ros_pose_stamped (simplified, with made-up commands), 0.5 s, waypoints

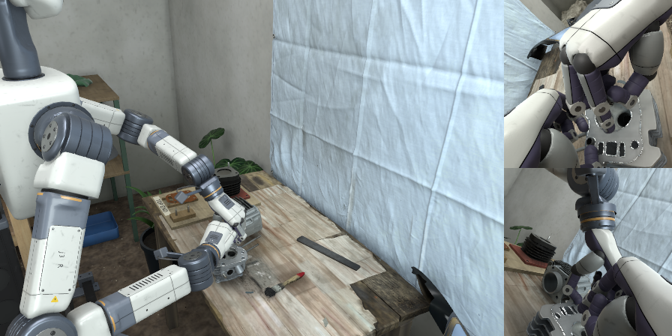R 395 -194 103, 52 45 -73, 64 37 68, 0, tips 21 44 80, 17 48 125, 6 44 74, -10 40 66, -22 39 60. L 438 -184 81, 6 3 -100, -33 94 1, 9, tips 18 -29 107, 18 -63 108, 6 -43 74, -10 -40 66, -21 -39 59. Base. Camera -128 -972 764, 57 70 -42, 77 -64 0
right_pose: {position: {x: 0.3948, y: -0.1943, z: 0.1032}, orientation: {x: 0.446, y: 0.817, z: 0.343, w: 0.129}}
right_gripper: {position: 0.0000}
right_thumb: {thumb_x: 0.0211, thumb_y: 0.0444, thumb_z: 0.0803}
right_index: {index_x: 0.0174, index_y: 0.0479, index_z: 0.1245}
right_middle: {middle_x: 0.0059, middle_y: 0.0439, middle_z: 0.0739}
right_ring: {ring_x: -0.0101, ring_y: 0.0404, ring_z: 0.0660}
right_little: {little_x: -0.0223, little_y: 0.0386, little_z: 0.0596}
left_pose: {position: {x: 0.4375, y: -0.1842, z: 0.0806}, orientation: {x: -0.168, y: 0.985, z: 0.011, w: 0.030}}
left_gripper: {position: 0.0094}
left_thumb: {thumb_x: 0.0177, thumb_y: -0.0289, thumb_z: 0.1066}
left_index: {index_x: 0.0180, index_y: -0.0633, index_z: 0.1075}
left_middle: {middle_x: 0.0063, middle_y: -0.0434, middle_z: 0.0741}
left_ring: {ring_x: -0.0101, ring_y: -0.0399, ring_z: 0.0656}
left_little: {little_x: -0.0210, little_y: -0.0390, little_z: 0.0595}
base: {forward: 0.0000, left: 0.0000, turn_left: 0.000}

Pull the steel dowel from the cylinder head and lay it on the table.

right_pose: {position: {x: 0.4008, y: -0.1868, z: 0.0778}, orientation: {x: 0.446, y: 0.817, z: 0.343, w: 0.129}}
right_thumb: {thumb_x: 0.0213, thumb_y: 0.0449, thumb_z: 0.0808}
right_index: {index_x: 0.0174, index_y: 0.0477, index_z: 0.1250}
right_middle: {middle_x: 0.0059, middle_y: 0.0438, middle_z: 0.0745}
right_ring: {ring_x: -0.0101, ring_y: 0.0404, ring_z: 0.0659}
right_little: {little_x: -0.0223, little_y: 0.0386, little_z: 0.0595}
left_pose: {position: {x: 0.4378, y: -0.1832, z: 0.0724}, orientation: {x: -0.167, y: 0.985, z: 0.010, w: 0.031}}
left_gripper: {position: 0.0083}
left_thumb: {thumb_x: 0.0178, thumb_y: -0.0300, thumb_z: 0.1065}
left_index: {index_x: 0.0181, index_y: -0.0634, index_z: 0.1082}
left_middle: {middle_x: 0.0062, middle_y: -0.0437, middle_z: 0.0740}
left_ring: {ring_x: -0.0097, ring_y: -0.0400, ring_z: 0.0660}
left_little: {little_x: -0.0214, little_y: -0.0390, little_z: 0.0599}
